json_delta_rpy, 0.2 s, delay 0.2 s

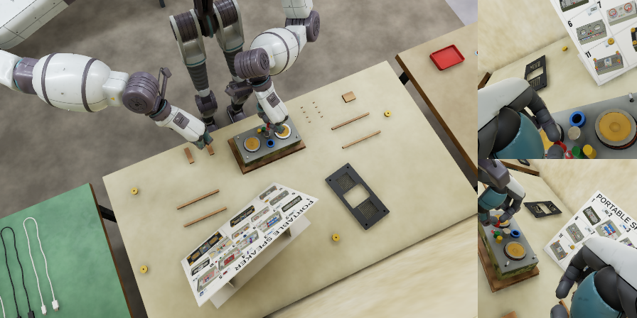R 439 -238 186, -1 0 -100, 82 57 -1, 2, tips 24 42 133, 27 74 135, 9 55 93. L 461 25 100, -1 -1 -100, -93 -37 1, 0, tips 24 -44 134, 27 -71 136, 9 -56 78. Base. Camera 861 -262 1185, -29 12 -95, 41 91 -1

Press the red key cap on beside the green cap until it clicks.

{}
